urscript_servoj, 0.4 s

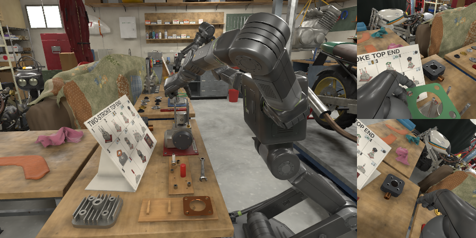R joints 109 73 -41 112 -88 115 -144, 366 -372 378, 0 0 -100, 100 0 0, 96, tips 15 -12 123, 21 106 124, 4 106 125, -13 107 122, -28 104 102. L joints 148 40 -118 124 99 -31 89, 411 -7 295, -15 -60 -78, -98 21 2, 60, tips 15 4 124, 15 -98 126, 6 -44 65, -10 -42 58, -22 -41 53. Torso joints 204. Base. Camera 370 893 499, 4 -94 -33, -100 -4 -2
servoj([1.8947, 1.2739, -0.7177, 1.9575, -1.5364, 2.0046, -2.5080]) # right
rq_move(0) # right
set_thumb([0.015, -0.012, 0.123]) # right
set_index([0.021, 0.106, 0.124]) # right
set_middle([0.004, 0.106, 0.125]) # right
set_ring([-0.013, 0.107, 0.122]) # right
set_little([-0.028, 0.104, 0.102]) # right
servoj([2.5906, 0.6962, -2.0652, 2.1576, 1.7260, -0.5453, 1.5455]) # left
rq_move(96) # left
set_thumb([0.015, 0.004, 0.124]) # left
set_index([0.015, -0.098, 0.126]) # left
set_middle([0.006, -0.044, 0.065]) # left
set_ring([-0.010, -0.042, 0.058]) # left
set_little([-0.022, -0.041, 0.053]) # left
set_torso([0.204])
set_base([0.000, 0.000, 0.0000])

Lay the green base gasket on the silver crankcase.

servoj([1.8956, 1.2706, -0.7181, 1.9583, -1.5370, 2.0059, -2.5048]) # right
servoj([2.6080, 0.4286, -1.9262, 2.1851, 1.3515, -0.7660, 2.3571]) # left
rq_move(137) # left
set_thumb([0.015, -0.002, 0.125]) # left
set_index([0.015, -0.093, 0.127]) # left
set_middle([0.006, -0.045, 0.066]) # left
set_ring([-0.011, -0.042, 0.058]) # left
set_little([-0.021, -0.041, 0.053]) # left
set_base([0.000, 0.000, 0.0001])
